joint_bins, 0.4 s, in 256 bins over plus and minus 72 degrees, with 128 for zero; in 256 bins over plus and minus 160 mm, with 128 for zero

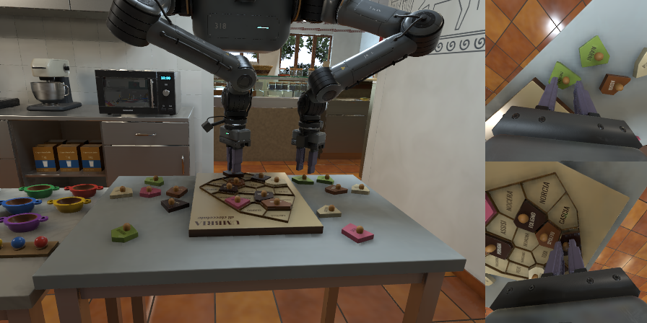R joints 72 9 -119 114 -67 -28 72, 238 -32 65, 0 0 -100, -85 -52 0, 14. L joints 69 44 -126 128 -55 -41 115, 204 204 51, 0 0 -100, 77 64 0, 33. Torso joints 667. Base. Camera 1106 -99 349, -95 10 -29, 10 99 3

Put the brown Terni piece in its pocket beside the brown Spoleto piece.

125 128 126 123 131 126 123 89 123 127 127 121 135 127 121 29 128 128 128 128
